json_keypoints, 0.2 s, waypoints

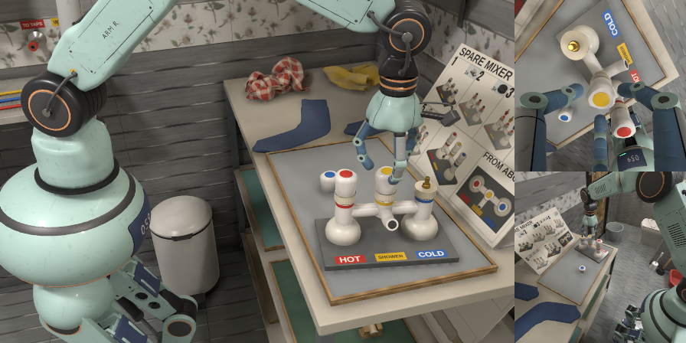R 570 -92 180, 0 0 -100, -85 -53 0, 51, tips 0 -33 146, 30 17 146, -29 17 147. Base. Camera 366 -806 645, -4 84 -54, 100 1 -6
{"arm": {"points": [570.6, -92.5, 299.8, 600.6, -73.3, 179.8, 540.1, -111.3, 179.9], "thumb": [0.0, -33.4, 146.4], "index": [29.8, 17.0, 146.2], "middle": [-29.0, 16.7, 146.6]}, "base": [0.0, 0.0, 0.000]}

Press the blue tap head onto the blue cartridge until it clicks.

{"arm": {"points": [562.4, -76.1, 325.4, 592.4, -56.8, 205.4, 532.0, -94.9, 205.4], "thumb": [0.0, -34.2, 146.5], "index": [29.6, 16.8, 146.2], "middle": [-29.1, 16.6, 145.9]}}
